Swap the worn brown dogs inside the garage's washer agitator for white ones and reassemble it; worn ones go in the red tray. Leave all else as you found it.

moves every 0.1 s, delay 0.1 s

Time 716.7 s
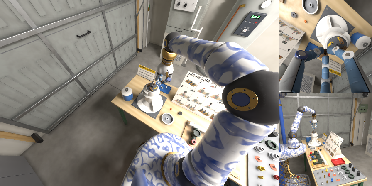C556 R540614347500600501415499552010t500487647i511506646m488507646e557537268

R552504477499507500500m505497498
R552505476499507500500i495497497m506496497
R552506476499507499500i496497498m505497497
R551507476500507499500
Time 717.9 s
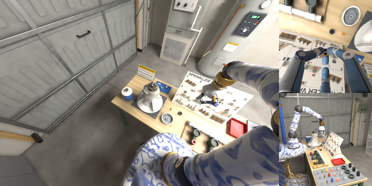C556 R602632320500600500434500575010t500488647i510507647m488507646e568534256

R545529480500507500500m507496497
R546527480500507500500i494497497
R546526480500507499500
R547525479500507499500
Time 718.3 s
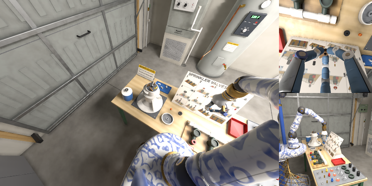C556 R621644312499600500442499581010t500487647i510506647m488507647e578538259

R548523479500507499500
R548522479500507499500
R548522479500507499500
R547522479500507499500
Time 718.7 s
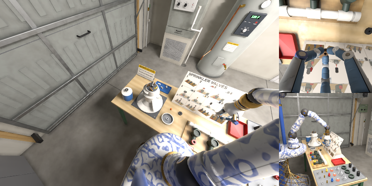C556 R638652304499600500449500586010t500487647i510506647m488507647e587543260

R548521478500507499500
R548521478500507499500
R549520478501507499500
R548520479501507499500
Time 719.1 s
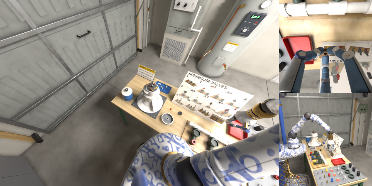C556 R658661295499600500458500591010t500487647i510506647m488507647e601552260

R548520479500507499500
R545520480500506499500
R538518483500505499500
R527515488500504499500
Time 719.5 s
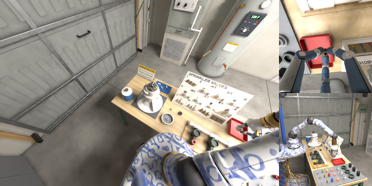C556 R679670286499600500467500594010t500487647i510506647m488507647e616567258

R514509494
Rt500504498i495498498m506496497
Ri497498498m505497497
R500499501
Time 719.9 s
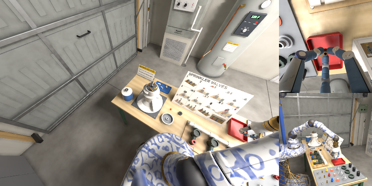C556 R683673285500600500469500595010t500487647i511506647m488507647e618570257

Ri496498498m505496497
R500501500
R500508502500501500500
R500516503
